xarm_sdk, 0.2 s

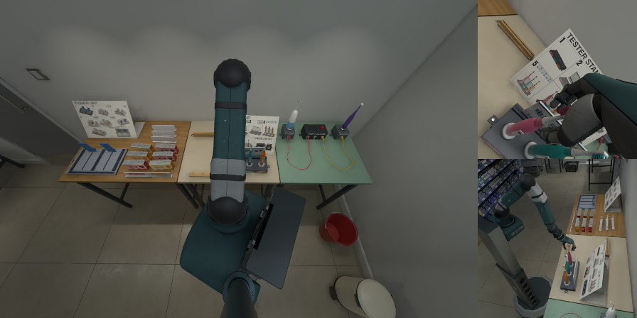R 251 -425 254, -10 2 -99, 49 -87 -7, 36, tips 15 21 125, 24 72 126, 7 73 125. Base. Head -64 57. Camera -29 110 1055, 24 -48 -84, -90 -44 0
arm.set_servo_cartesian([251.2, -425.3, 253.7, -175.9, 4.4, 29.8])
arm.set_gripper_position(321)
arm.move_thumb(15.5, 21.3, 124.7)
arm.move_index(23.6, 72.2, 125.6)
arm.move_middle(6.5, 72.8, 125.3)
base.move(0.0, 0.0, 0.0)
head.move(-63.8, 57.4)

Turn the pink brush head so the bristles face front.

arm.set_servo_cartesian([249.4, -425.4, 253.6, -176.9, -0.1, 22.2])
arm.set_gripper_position(316)
arm.move_thumb(15.4, 20.6, 123.9)
arm.move_index(23.6, 72.3, 125.5)
arm.move_middle(6.4, 72.8, 124.9)
base.move(0.1, 0.0, 0.0)
